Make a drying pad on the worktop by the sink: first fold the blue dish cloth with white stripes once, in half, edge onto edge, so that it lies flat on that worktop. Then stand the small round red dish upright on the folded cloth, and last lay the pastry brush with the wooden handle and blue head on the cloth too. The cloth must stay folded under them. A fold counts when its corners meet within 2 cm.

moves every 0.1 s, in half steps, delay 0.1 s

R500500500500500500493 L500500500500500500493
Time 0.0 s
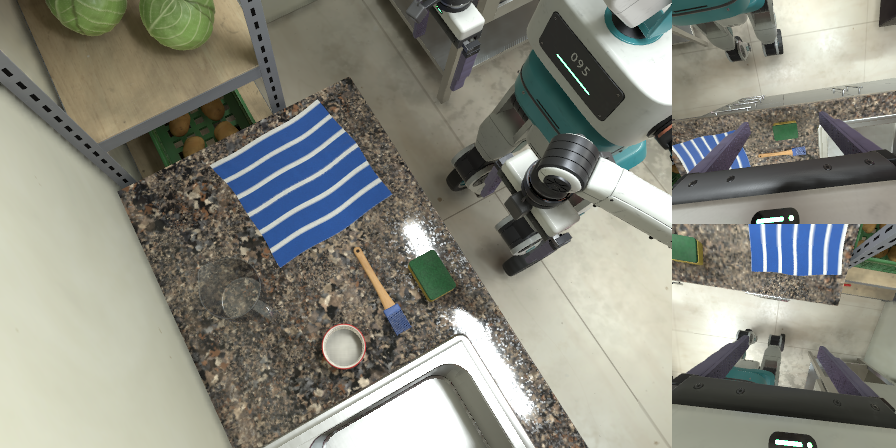C573 R548726404500600500452500588128e538673478 L574725319500600500548500412128e640670285

R489510502500506500500 L492510506500494500500
R474524504500514500478 L480524516500484500478
R451542509500524502500 L463544528500472500500
R431558513500534502468 L446560539500460500484
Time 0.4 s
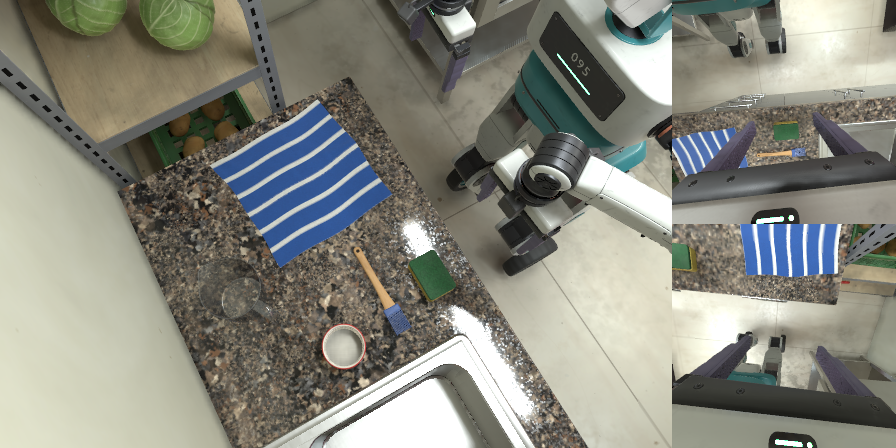C573 R544730405500600500459500591111e538674479 L571729321500600500555500417106e638670286

R421568514500540502500 L436570547500452500500
R415572513501544502482e491530512 L432576552500448500482e425502538
R410574514501546502500e490528508 L432578554502446500500e424504544
R410574516499548504482e489530504 L430578554501444502482
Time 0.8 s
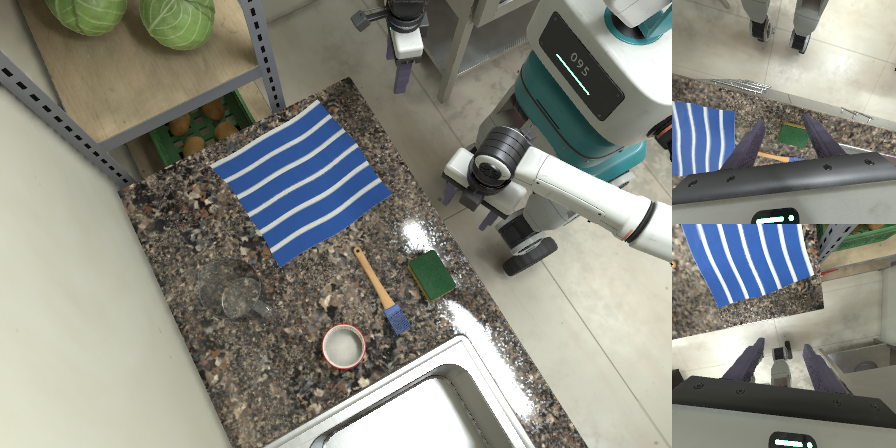C573 R526745408499600501489499599072e535681482 L558745332501600500582499442072e623670292

R412572515499550504500 L431574552500442502500
R415566513501552504494 L433568550500440502494
R419558514501544504500 L435560549501448502500
R421552512499534504492 L438554547501460502492
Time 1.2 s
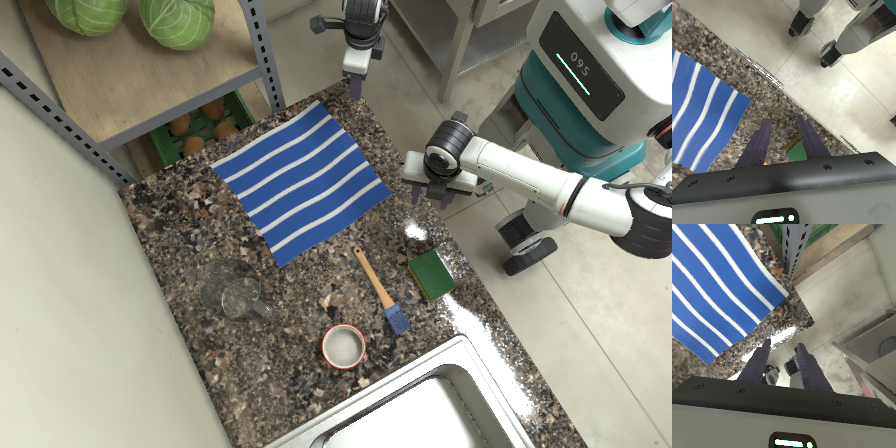C573 R507760412498600503527498596048e533688482 L543760343501600500598499482048e607674304

R421546512499530504500 L438546545501464502500
R422540511499530504496 L438538545500464502496
R434530509499528504500 L448530539500466502500
R451522509499522504500e493504484 L462522530500474502500
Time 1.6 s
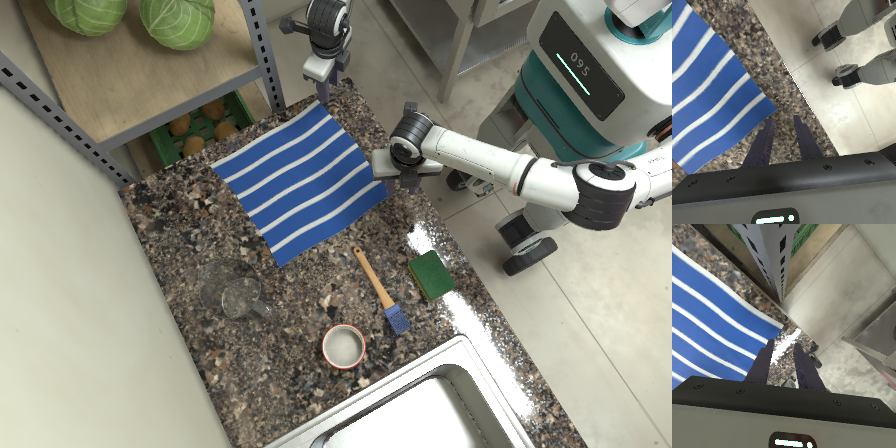C573 R490770415497600503549499587036e530693478 L530770353501600500599499511036e594682316

R472512506500514502500 L477510517501484502500
hold
L498500500
hold
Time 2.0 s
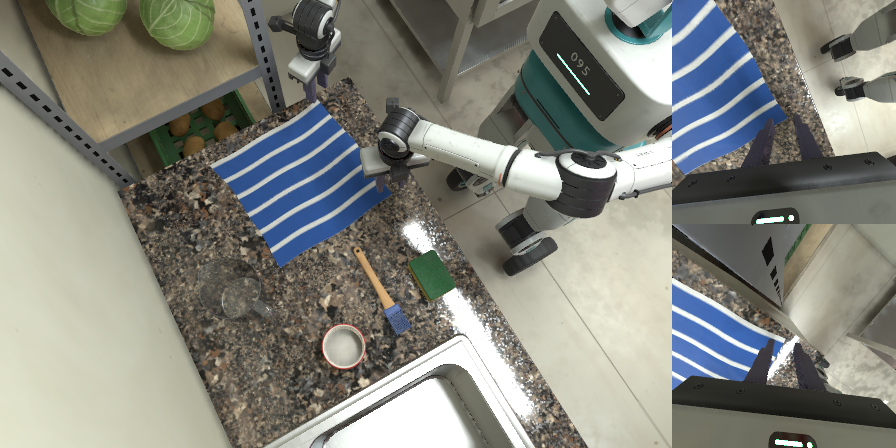C573 R485772416497600503556500583036e529694476 L526772356500600501598500521036e590686322

hold
R500510500 L500510500
R500526500 L502526499
R500534500 L502534499
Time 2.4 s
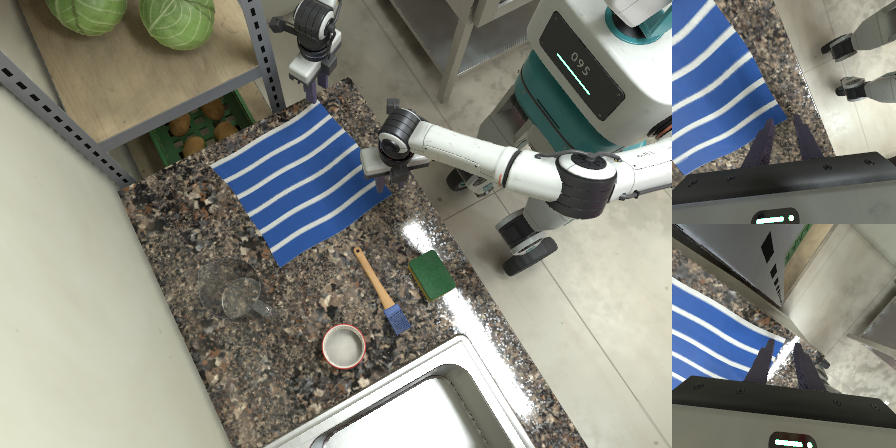C573 R485774416496600503556500583036e529694476 L526774356500600501598500521036e590686322

R500530498 L502530499e497506503
R500524498 L502524500e496504507
R500520500 L502518500e495508503
R500518500 L500518500500498500500
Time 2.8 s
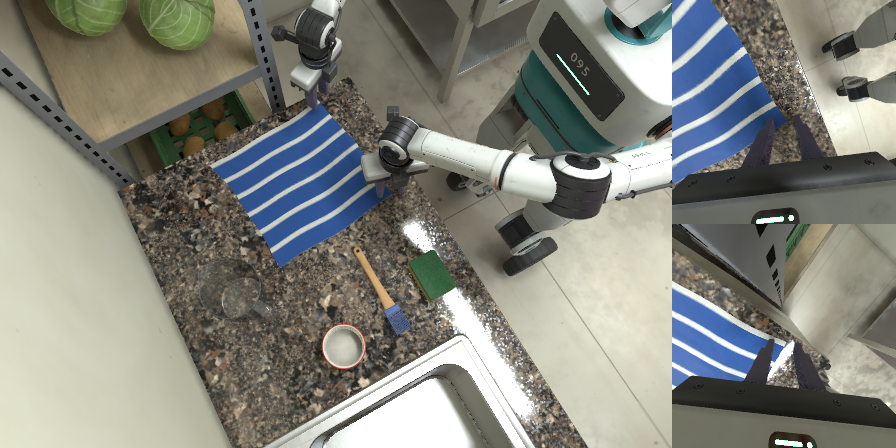C573 R485780415496600503556500583036e528697475 L526780356500600501598500521036e589688322

R500516500 L500518500
R500512500 L500512500
hold
L500504500
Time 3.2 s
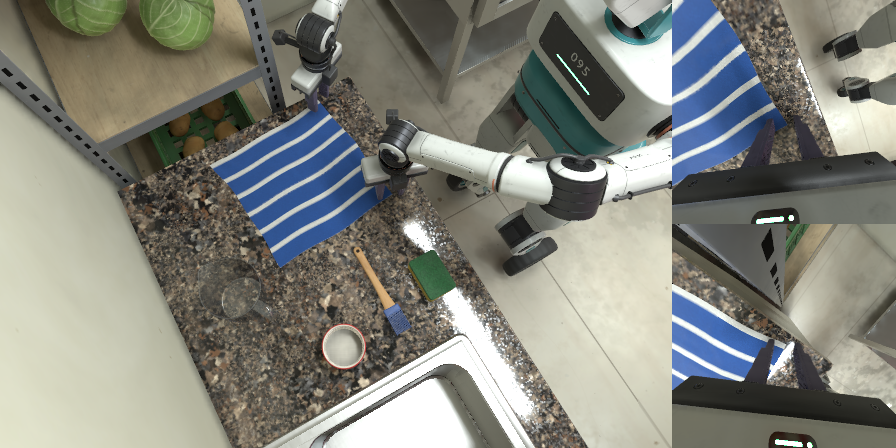C573 R485783415496600503556500583036e528698475 L526783356500600501598500522036e589690322

hold
R500502500500498500491 L500504500500500500491
R498504500
R497506497500500500482 L496506499500500498482
R496506493 L494506499
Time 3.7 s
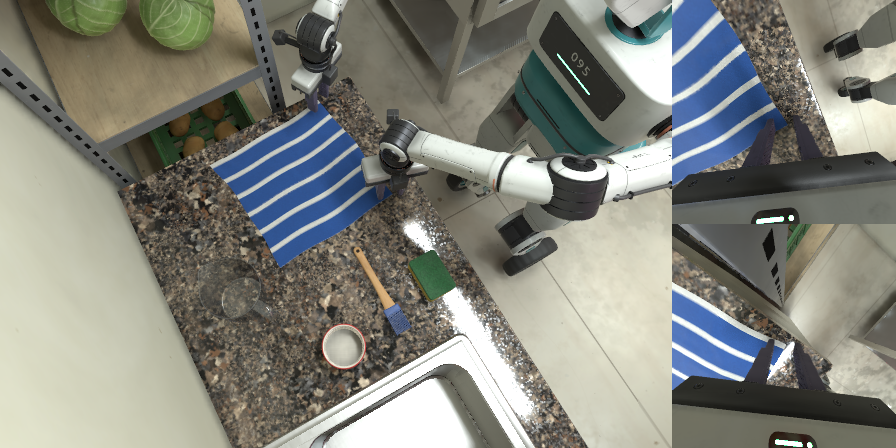C573 R485783415496600502555500583025e528698475 L526783356499600501598501522024e589690322

R495506495502500500492 L494506499500502498491
R494506492 L490506498
R494506492500500498497 L489506495
R492506492 L487506495500500500497
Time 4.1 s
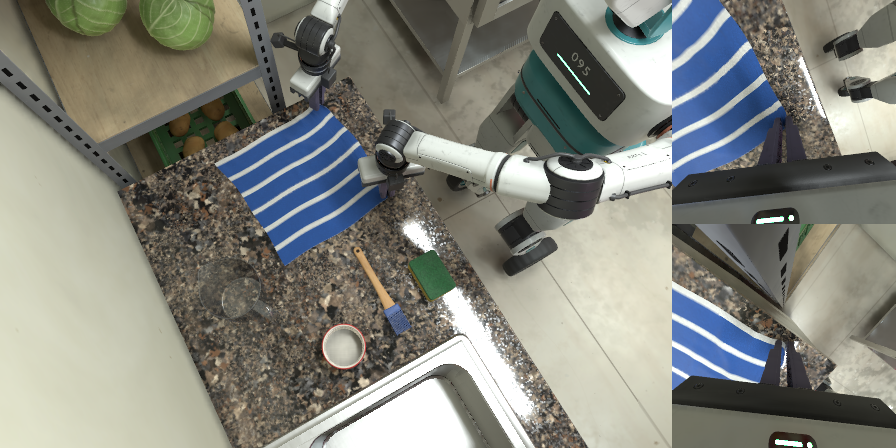C573 R484783413496600502555500583004e527698473 L524783356500600501598500521008e588691323

R492506492 L489506495
R494506492 L491506496498498500505
hold
hold
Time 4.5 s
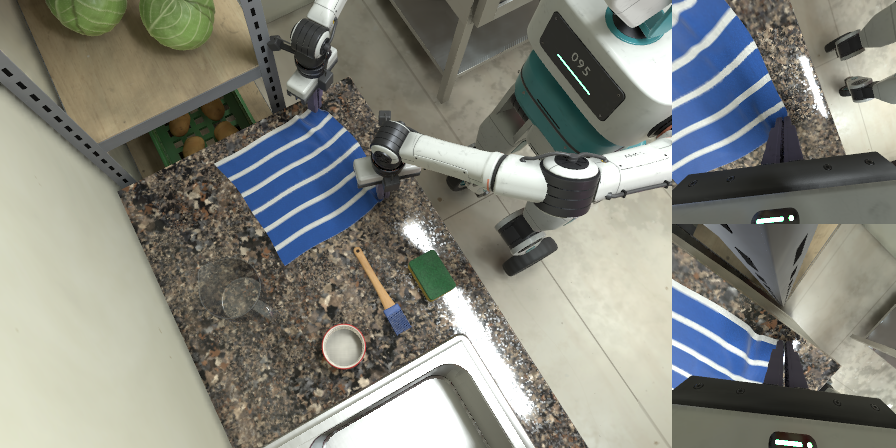C573 R483783412496600502555500583004e526699471 L522783355500600501598500521002e587693324

R500506502502500500495 L498506500500500500495
hold
hold
R498506501500500500500
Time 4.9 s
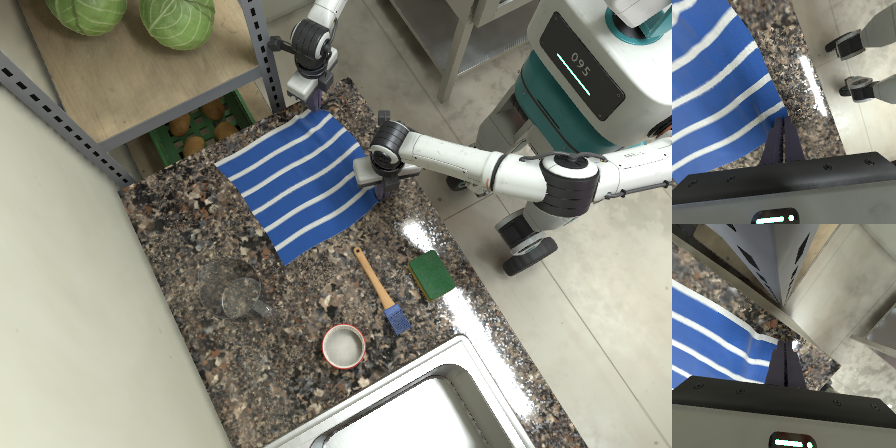C573 R483783412496600503555500583002e526699471 L522783355499600501598500521003e587693325

L500506498
R500502502 L500502498
R500496502 L500496498
R498482500 L500484500
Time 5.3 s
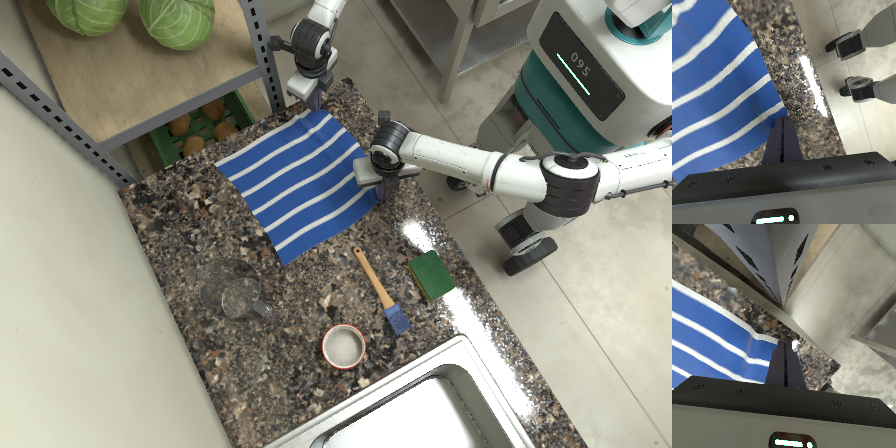C573 R483783412496600503555500583002e526699471 L522783355499600501598500521002e587692324

R498468500 L500470500
R500464500 L500464500
R500470500 L500466500
R500478500 L500478500
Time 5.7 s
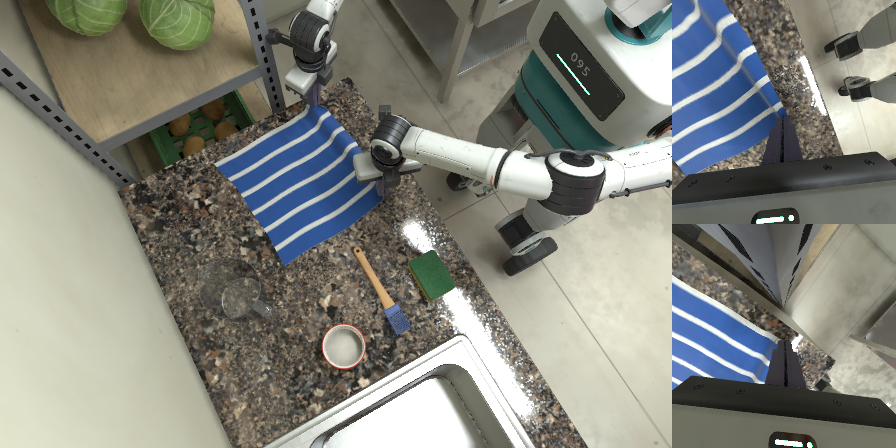C573 R483776412496600503555500583002e527697471 L522776355499600501598500521002e588690324

hold
hold
hold
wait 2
R504478501500500502500 L504478499
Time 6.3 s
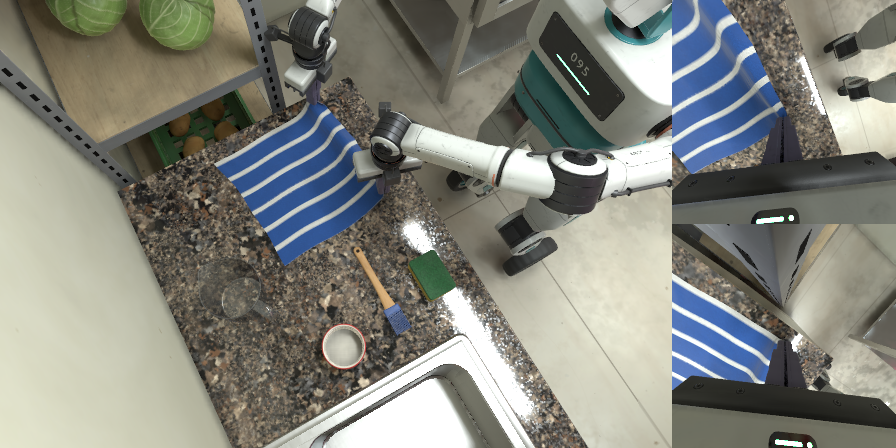C573 R483774412496600503555500583002e527695471 L522775355500600501598500521002e588688324

R506452499e510470509 L506452499499500504500
R510422500499500504500e512462509 L510422500499500506500
R513402499501498506500e514464511 L514404501498500508500
R512392501501498506500e518458512 L516392502498500508500
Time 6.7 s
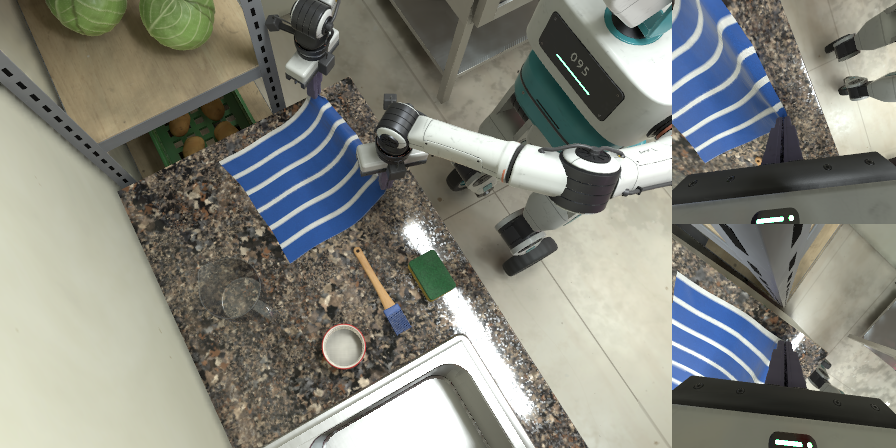C573 R484765412494600502555502583002e529690473 L523765355497600500598503521002e591682323

R512386501499498506500e519454506 L516386502498500508500
R515382499499498506500 L516382502498498510500
R514384501501498506500 L516384502498498510500
R512392501501498506500 L516392500498500508500e537450507
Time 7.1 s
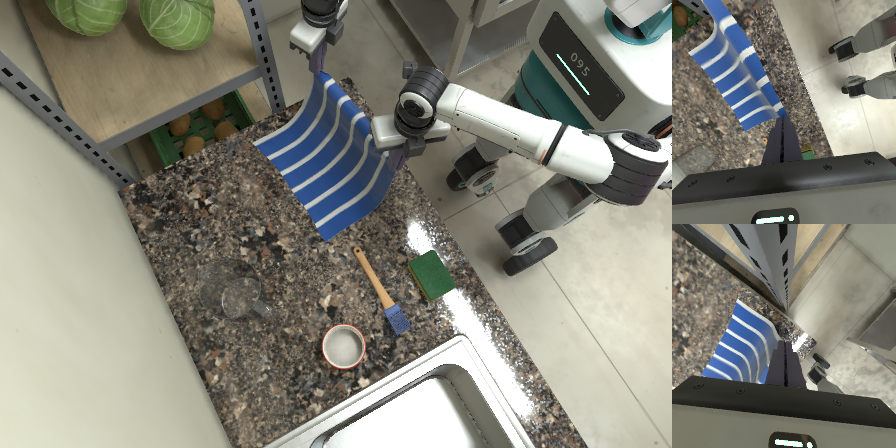C573 R487740412489599501554505584002e533681475 L527740356489599498597511522002e600668321

R512404501499498506500 L514404501498500508500e533456510
R510420500 L510420500499500506500e526468510
R508432500500500502500 L508432500499500504500
R506438499501500502500 L508438500499500504500
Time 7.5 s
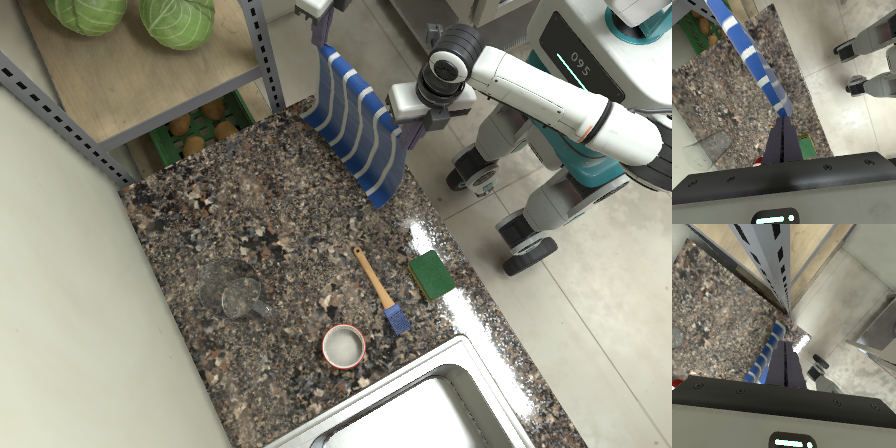C573 R490718412485599500552508585002e536673474 L530718356483599497596517522002e607659323

R504442499501498502500 L506444499
R494462492499498504500 L496462493499500504500
R481488483499500504500 L481488483
R463524473 L466522471499498504500
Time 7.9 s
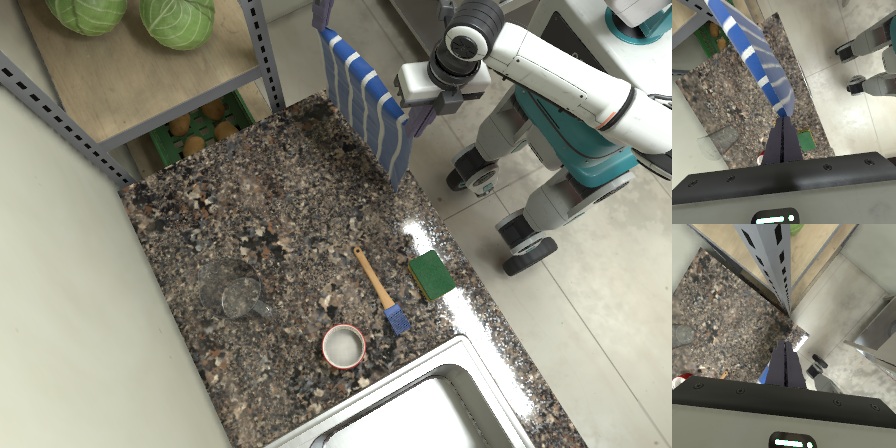C573 R490706411483599500552509585002e538669470 L531706355481598497596520522002e609656325

R451550462499500504500 L451550464
R442564458e482520463 L442564458497500503500
R440568457499498506500 L440570457497500503500
R441570455 L441570455499500506500
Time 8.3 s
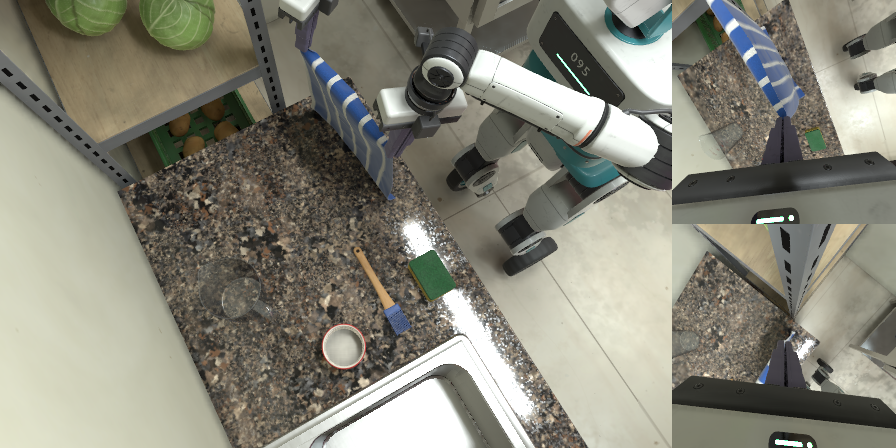C573 R480715404482598500552510585002e535672462 L521715348479598496595521522002e604662323

R439570455499500506500 L439570453499500506500
R439570455 L439570455
R438568457499500506500 L440568457497500503500
R440566459499498506500 L442564458497498505500
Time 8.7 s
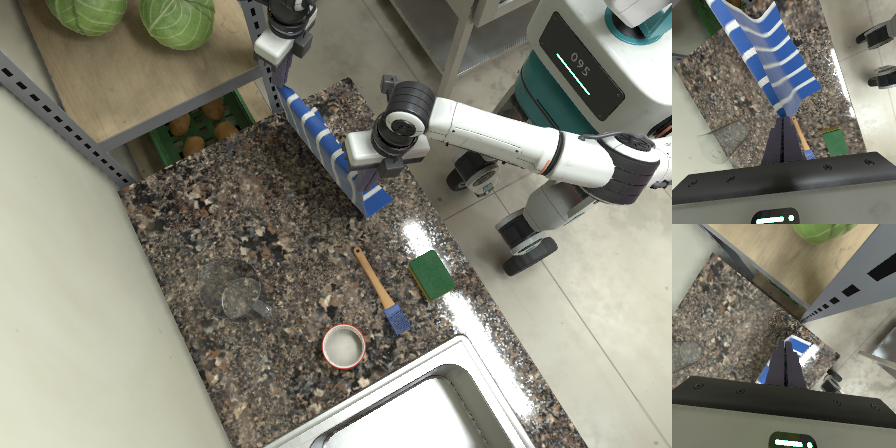C573 R467730394479598500551511585002e530679450 L508731338477597496595524522002e596673323

R445560461 L447560461
R458546470499500504500 L458548470499500504500
R472532479499500504500 L472532479497500503500
R486514491 L486514489
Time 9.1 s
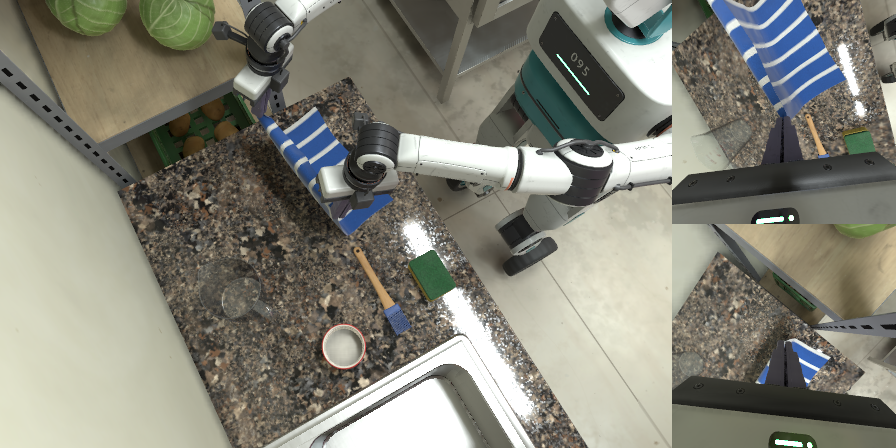C573 R456744386477597499550513585002e529689434 L496744330475597495594526522002e588686327

hold
hold
hold
hold
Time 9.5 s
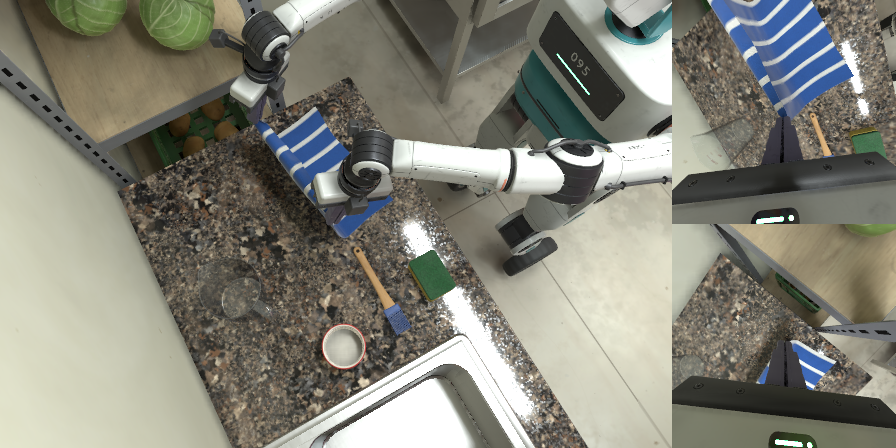C573 R454746385476597498550514586002e529691431 L495746329474596494594527522002e587688329

hold
hold
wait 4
R513506513500500498500 L517506516501500496500
R532516530503498497500 L537516535504498493500
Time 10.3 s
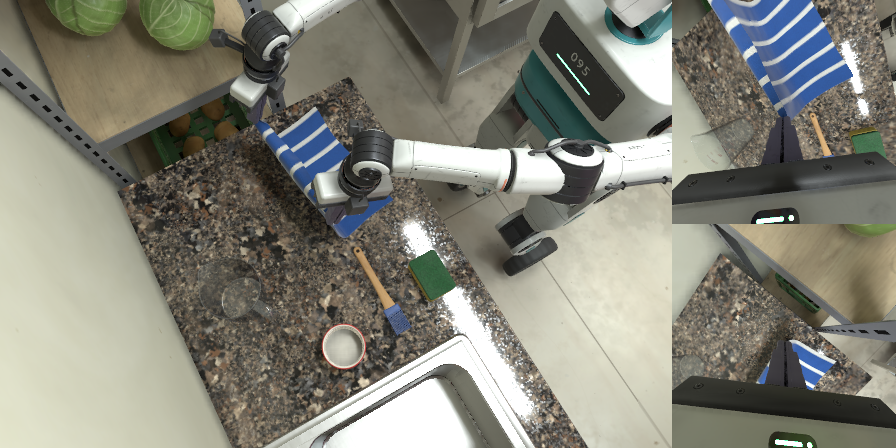C573 R454745385476597498550514585002e529691431 L495746329474596494594527522002e587688329

R549528546504498493500 L554528550505498487500e517472479
R558544552504498491500 L563542554506498483500e511482486
R556560550505500489500 L560560549504500482500
R554570543505500489500e497508559 L556570542504502482500
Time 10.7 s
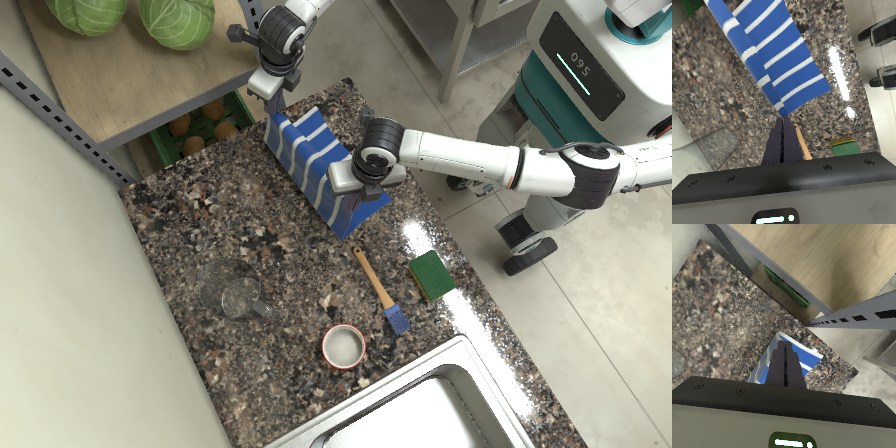C573 R464752394480598501549510586002e527689449 L505752338482598496595518524002e590683324

R550572540504500491500 L551572536504502482500
R545566537504502493500 L548566532503500486500
R540560532504502493500 L543560528502500490500
R534554529503500495500 L535554525504500493500
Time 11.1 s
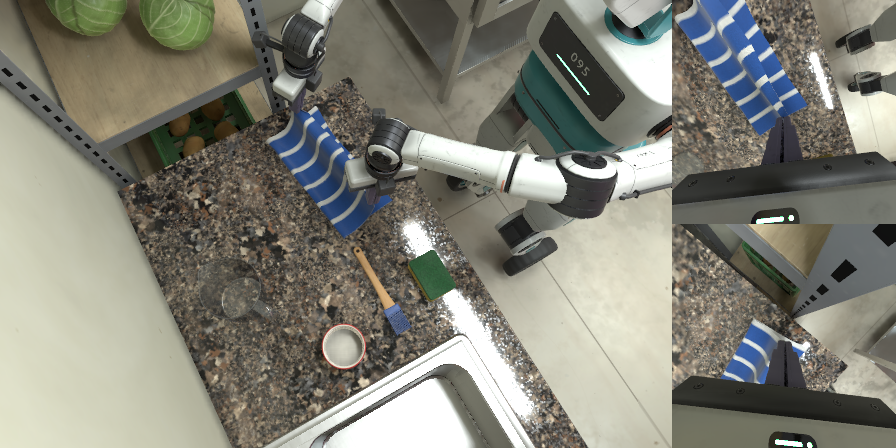C573 R475767402486599504551504586002e526692462 L517767347494600499597506523002e590686322

R528548523 L530546521501500494500
R522540520502500499500 L525538518501500494500
R517532516 L520532513
R514524511500500498534 L514526509500500498534
